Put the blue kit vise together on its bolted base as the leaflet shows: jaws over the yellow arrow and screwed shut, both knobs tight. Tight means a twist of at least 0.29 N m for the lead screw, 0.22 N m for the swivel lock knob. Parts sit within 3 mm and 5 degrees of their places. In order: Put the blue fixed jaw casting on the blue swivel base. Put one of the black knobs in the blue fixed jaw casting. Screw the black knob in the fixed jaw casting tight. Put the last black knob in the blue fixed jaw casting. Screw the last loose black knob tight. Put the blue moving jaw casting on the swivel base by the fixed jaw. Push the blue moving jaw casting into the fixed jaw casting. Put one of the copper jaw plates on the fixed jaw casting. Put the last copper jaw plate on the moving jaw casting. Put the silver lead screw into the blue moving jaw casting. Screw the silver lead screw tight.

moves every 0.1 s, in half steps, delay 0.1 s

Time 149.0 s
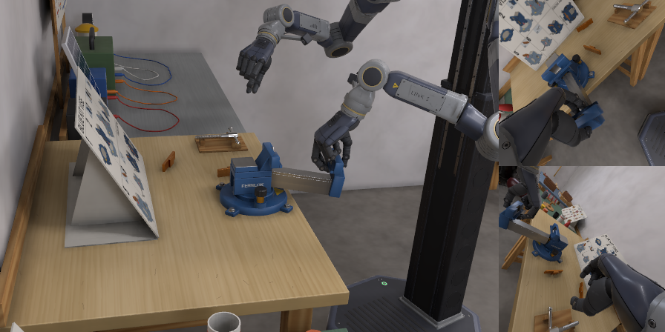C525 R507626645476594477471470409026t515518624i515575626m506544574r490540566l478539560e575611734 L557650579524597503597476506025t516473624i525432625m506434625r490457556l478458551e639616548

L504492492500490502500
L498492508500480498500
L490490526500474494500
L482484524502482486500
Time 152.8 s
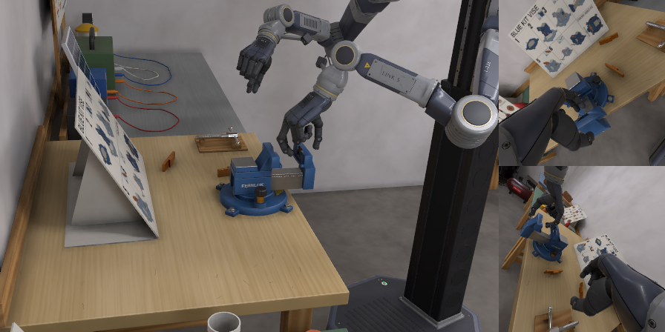C525 R507626646476594477471470409026t515518624i515575626m506544574r490540566l478539560e575610734 L537639581512599502597488522050t516485624i523420625m506420625r490459563l478461556e621609548

L508496500492500534500i500501500r500500502l501500502e556530504
L508496502494500534500m500501500
L508496502494500534500l500500502
L508498502492500534500
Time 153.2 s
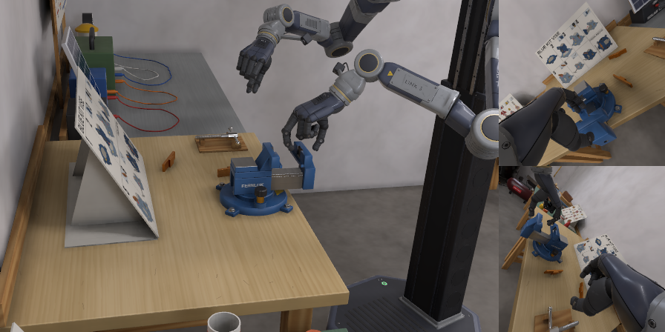C525 R507626646476594477471470409026t515518624i515575626m506544574r490540566l478539560e575610734 L537639581485599497596515522049t516485624i523421625m506421625r490459566l479461558e634616550

L502498500494500532500
L492498498494500528500
L478498494496500516500
L466500492t499500500
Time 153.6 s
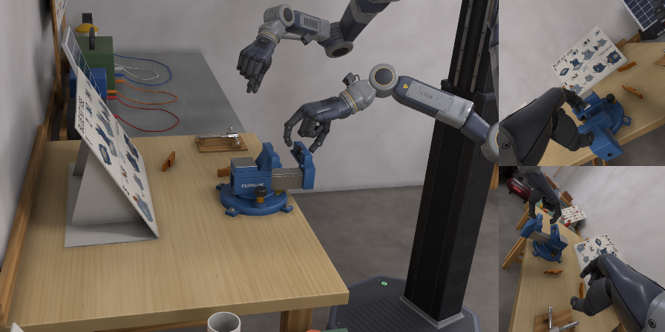C525 R507626646476594477471470409026t515518624i515575626m506544574r490540566l478539560e575610734 L535638580464593492591537521049t516485624i523421625m506422625r490459566l478461559e646623557

L462498492e462484480
L464502490t500493500e466484482
L470504490t501490500
L478502494t501490500
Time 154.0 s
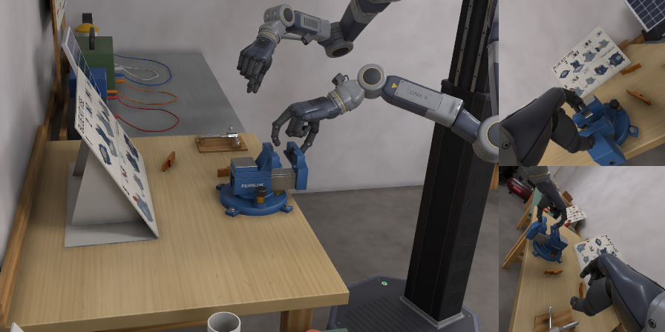C525 R507626646476594477471470409026t515518624i515575626m506544574r490540566l478539560e575610734 L528638579464593492591537521054t514490624i523421625m506422625r490459566l478461559e639620554

L488500496t501491500
Lt501492500
L502500500t500494500
hold
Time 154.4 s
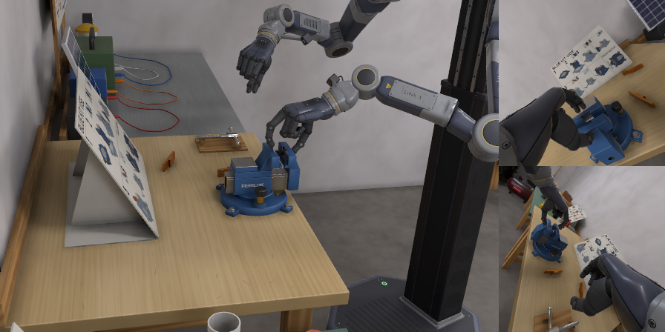C525 R507626646476594477471470409026t515518624i515575626m506544574r490540566l478539560e575610734 L525638578464593492591537521048t515484624i523421625m506422625r490459566l478461559e637619554

L502496500
L508484500
L514468502500500498500
L518458502502500496500t500498500
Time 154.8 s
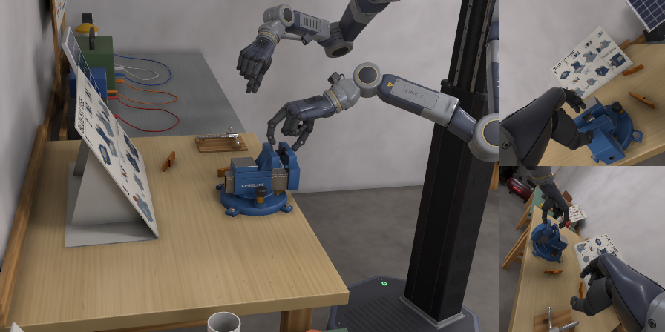C525 R507626646476594477471470409026t515518624i515575626m506544574r490540566l478539560e575610734 L526636578464593492591537521045t515481624i523421625m506422625r490459566l478461559e637619554

L518456504502500494500t500503500
L512472504t500505500
hold
hold
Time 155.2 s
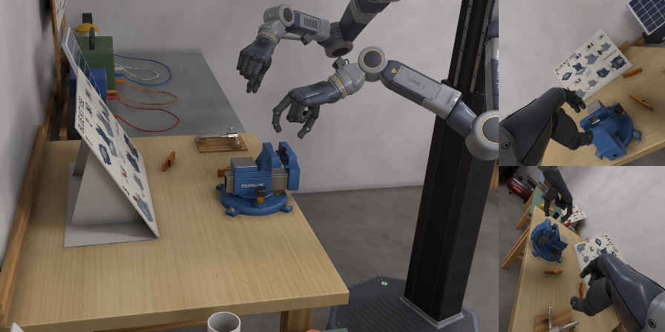C525 R507626646476594477471470409026t515518624i515575626m506544574r490540566l478539560e575610734 L529629579467594492592534521047t515483624i523421625m506422625r490459566l478461559e634617551

hold
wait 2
R500508488500508498500t500492500i500508500 L520494482498504500500e518494484
R496520474502516494500t500484500i500517500 L536488464496508498500
R494528464502520492500t500477500i500523500 L548486450496512498500
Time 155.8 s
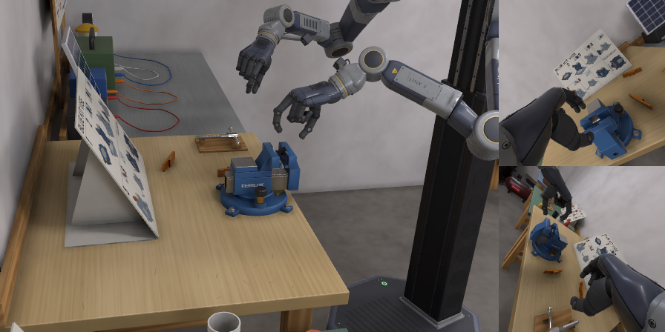C525 R507627645476594477469470410028t515517624i515576626m506544574r490540566l478539560e575611734 L530628578467594492592534520048t515484624i523421625m506422625r490459566l478461559e636617550

R490534458502524492500t500477499i500520499 L558486442496514496500
R488538454502528490500i500514497 L566488437494514496500e578476467
R488540450502530490500 L569490433492514496500e586466465
R488542450500532490500 L571494431492516496500
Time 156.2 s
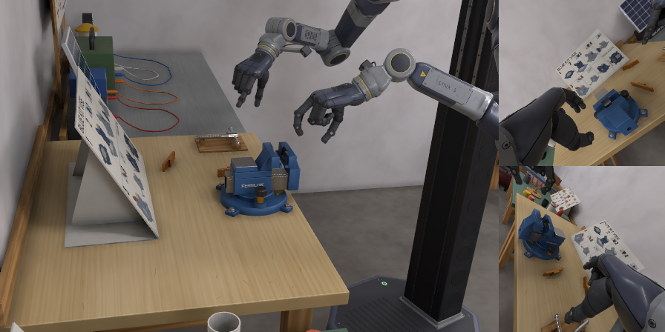C525 R504634636480596483451475417068t515490624i515602625m506544574r490540566l478539560e571616725 L542626565468594491594533509048t515484624i523421625m506422625r490459566l478461559e652614544

R488544450500532490500 L573496431492516496500
R486544450502532490500 L573498431492516496500
R486544450502532490500t500499500 L571500431494516498500
R486542454504530490500 L567502435496516498500
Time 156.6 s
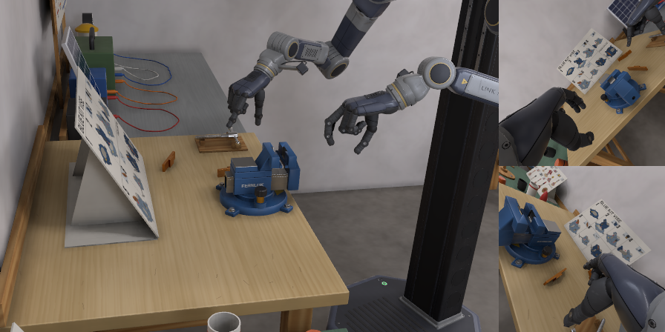C525 R501644625485598488430481431069t515488623i515601625m506544574r490540566l478539560e568622712 L558625550469595489595530496048t515484624i523421625m506422625r490459566l478461559e673604539

R488538458504528488500 L560502440496514500500
R488532462504524488500 L550502450496512500500e554454502
R488528466506522490500 L540500464498510500500e538468504
R490524472506520490500 L522498482e518486504
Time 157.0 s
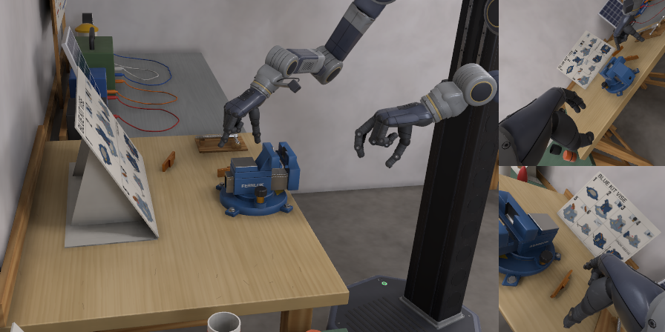C525 R499653615492600494416490447070t515487623i515601625m506544574r490540566l478539560e561622700 L572625536468594489594530485048t515484624i523421625m506422625r490459566l478461559e689592539

R492520476504516492500 Le504496500
R494516482504512494500 L500500502498500500500
R496514488504510494500
R498506494
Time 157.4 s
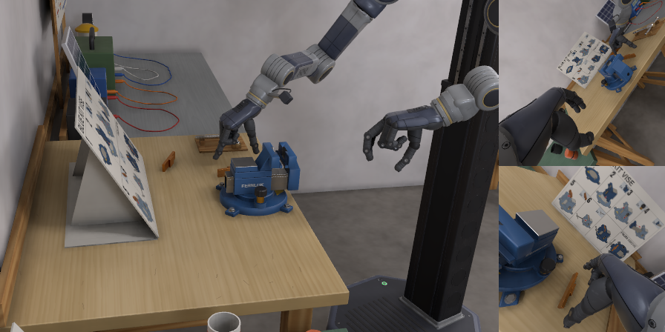C525 R497658609498600499409498458070t515487623i515601625m506544574r490540566l478539560e554619692 L574625533468594489594530482048t515484624i523421625m506422625r490459566l478461559e692590540

L502498502
hold
hold
hold
hold
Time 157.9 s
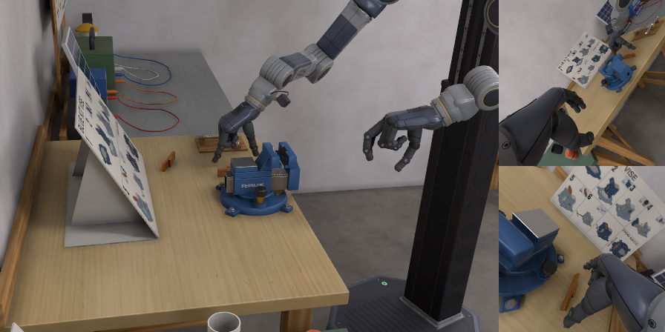C525 R497659608500600500408500460070t515487623i515601625m506544574r490540566l478539560e553619690 L574625533468594489594530482048t515484624i523421625m506422625r490459566l478461559e692591540

hold
R502500504 L500500504
hold
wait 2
R500510502
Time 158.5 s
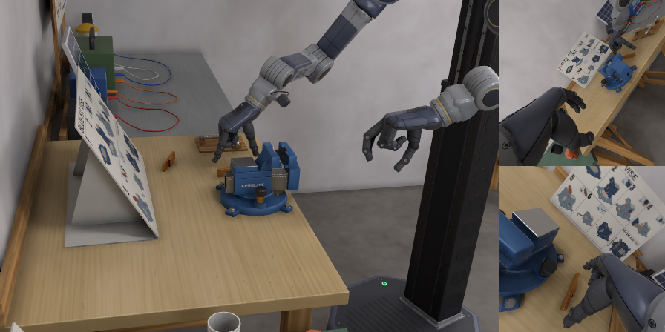C525 R497659608500600500408500460070t515487623i515601625m506544574r490540566l478539560e553619691 L574626533468594489594530482048t515484624i523421625m506422625r490459566l478461559e691591540

R500522504
R502528504500500498500
R502524504
R502520502
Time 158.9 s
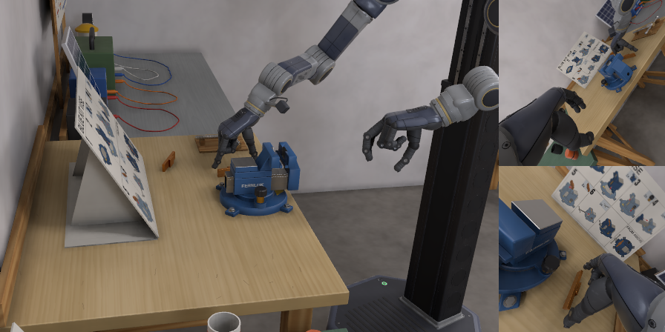C525 R497664609501600500408501460070t515487623i515601625m506544574r490540566l478539560e554620690 L574626533468594489594530482048t515484624i523421625m506422625r490459566l478461559e691591540

R502516502
R500508502
R500504502
R502500502i500505498
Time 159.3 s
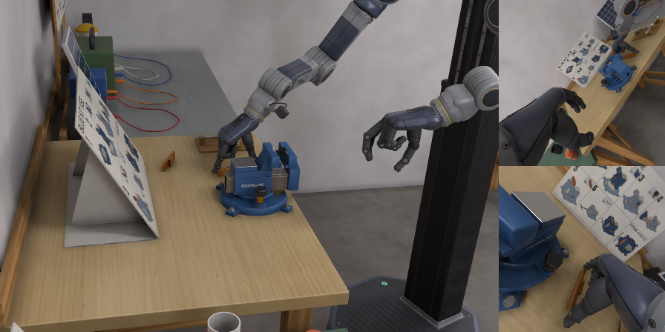C525 R497667609501600500408501460071t515487623i515602625m506544574r490540566l478539560e555620690 L574626533468594489594530482048t515484624i523421625m506422625r490459566l478461559e691591540

Ri501506498
Rt500506502i500501500
Rt500505501
R500500502498502502500
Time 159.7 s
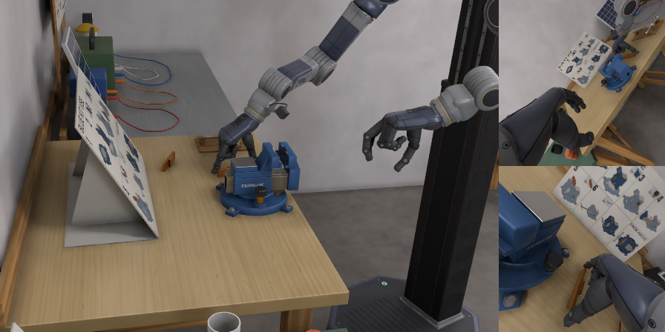C525 R497667609501600500408501460069t515490624i515604624m506544574r490540566l478539560e556620690 L574626533468594489594530482048t515484624i523421625m506422625r490459566l478461559e691591540

Rt500505500
R500500502500500500500t500505500i500501500
Rt500506500
R502500502t500506500
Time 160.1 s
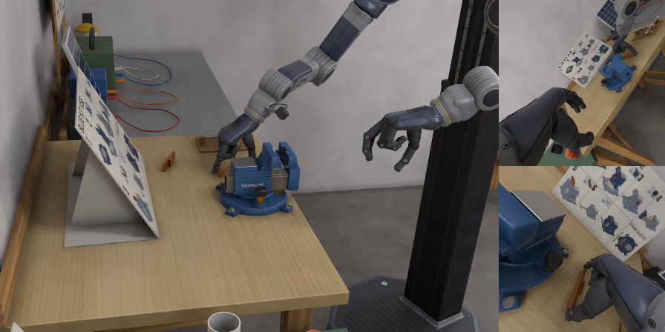C525 R497668609500600500408500461062t515496624i515603625m506544574r490540566l478539560e556621690 L574626533468594489594530482048t515484624i523421625m506422625r490459566l478461559e691591540

Rt500504501i500495501
R500500502t500508502i500489503m500500497r500501498l501501498
R500500502t500513502i500484504r500500497
Rt500515501m500500497l501500497
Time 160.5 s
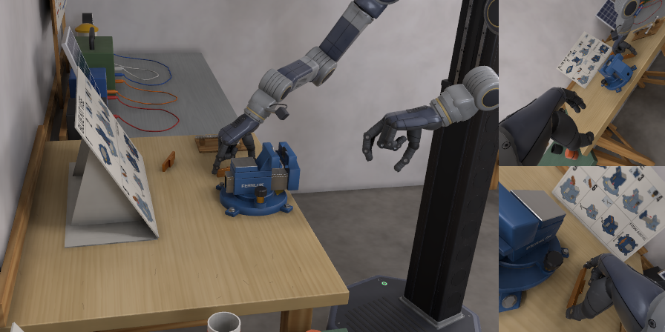C525 R496668609500600500408500461059t515499625i515601625m506544573r490541565l479539559e556621690 L574626533468594489594530482048t515484624i523421625m506422625r490459566l478461559e691591540

Rm500500497r500500497l501500497
Rt501516501m500500497r500500497
R502498502m500500497r500500497l500500498e492496502
R502478502m500500497r500500497l500500498e488492504
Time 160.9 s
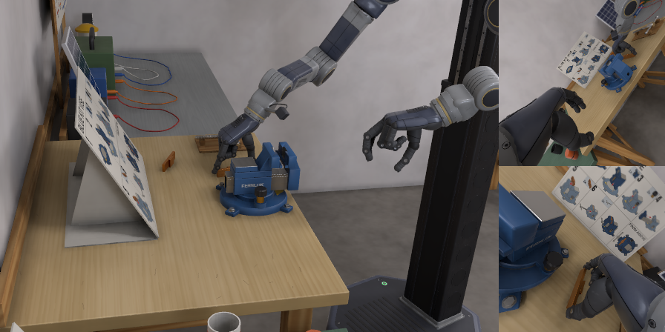C525 R496668608500600500408500461058t515499625i515601625m506544569r490540561l479539555e556621690 L574626533468594489594530482048t515484624i523421625m506422625r490459566l478461559e691591540

R502454502500498500500e486490502
R506432496500492500500t500515501m500500497r500501497l500501498e480484502
R512418490500484500500e472478502
R516410484502476500500m500500497l500501498e464472500
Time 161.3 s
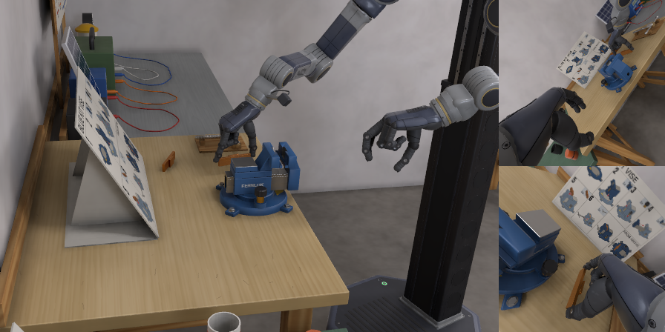C525 R497657608500600500410500457058t515499625i515600625m506544566r490541558l479540553e553619691 L574626533468594489594530482048t515484624i523421625m506422625r490459566l478461559e691591540

R520408478502468500500e460466496
R522414474502466500500m500501498r499501499l500501499e460464494
R522424474502466500500e462464492
R522438474500464500500
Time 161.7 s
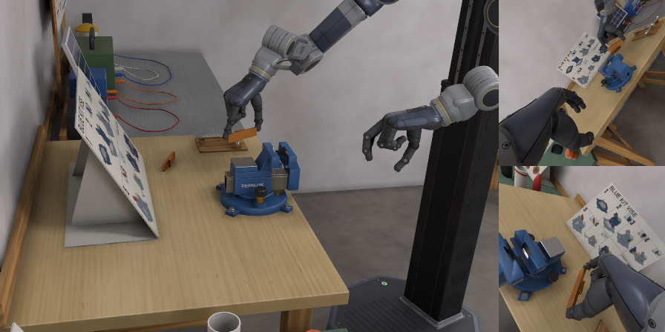C525 R502638602499600501423500437059t515499625i515600625m506544563r490541557l478541551e545612691 L574626533468594489594530482048t515484624i523421625m506422625r490459566l478461559e691591540

R522450476500466500500r500502499
R524462476502466500500
R524474474502464500500
R522486474500466498500
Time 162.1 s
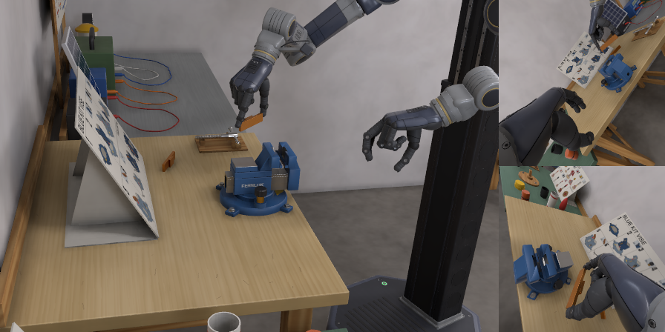C525 R507628596499600503443501418059t515499625i515600625m506545563r490543556l478541551e539606688 L574626533468594489594530482048t515484624i523421625m506422625r490459566l478461559e691591540

R520492476500466498500
R522496476502466500500
R522498476502466500500
R524500476500466500500e488484484
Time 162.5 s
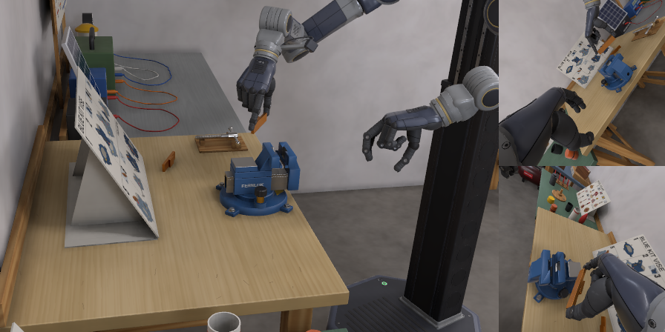C525 R511627590498600504467503406059t515499625i515600625m506545563r490543556l478541551e537602685 L574626533468594489594530482048t515484624i523421625m506422625r490459566l478461559e691591540

R522500476500466500500
R520502476502468498500
R520502478502470498500
R520502480500472500500
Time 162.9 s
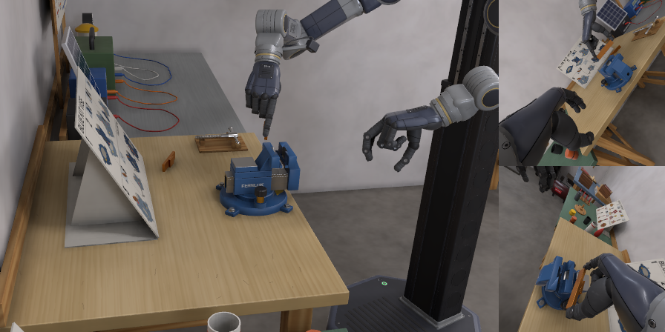C525 R516627584498600505492505400059t515499625i515600625m506545563r490543556l478541551e534599680 L574626533468594489594530482048t515484624i523421625m506422625r490459566l478461559e692591540

R518502484500474500500
R514502486500478500500
R512502486500480498500
R512506490500482498500
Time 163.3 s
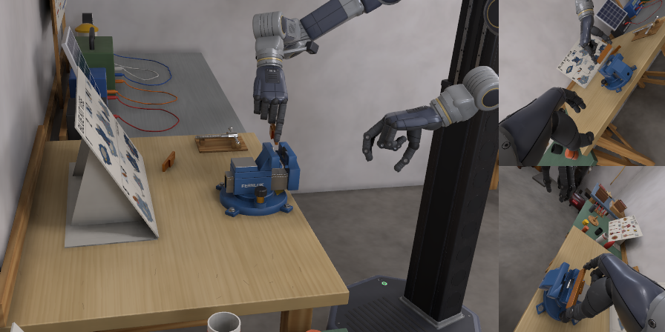C525 R519628580497600505511505401059t515499625i515600625m506545563r490543556l478541551e534598676 L574626533468594489594530482048t515484624i523421625m506422625r490459566l478461559e692591540

R512512492500486500500
R508518496500492500500
R504520498500494500500
R502512502
